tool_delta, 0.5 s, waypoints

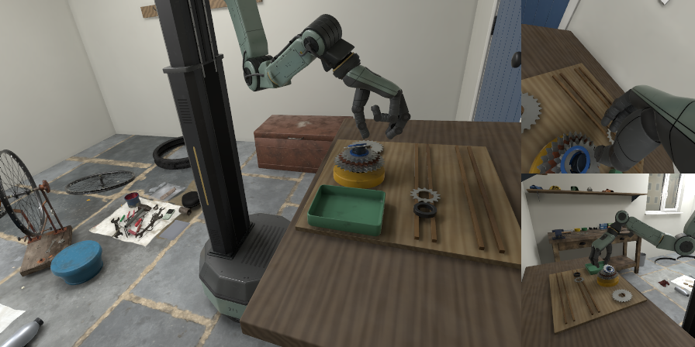R 251 308 716, 0 99 -13, 97 -3 -23, 37, tips 20 28 149, 31 84 150, 8 84 150, -13 48 80. Base. Camera 1298, -6 48 88, 99 12 0

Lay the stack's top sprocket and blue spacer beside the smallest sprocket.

R523456508491465479520t500490500i500510500m500509500r500500500 B500500500
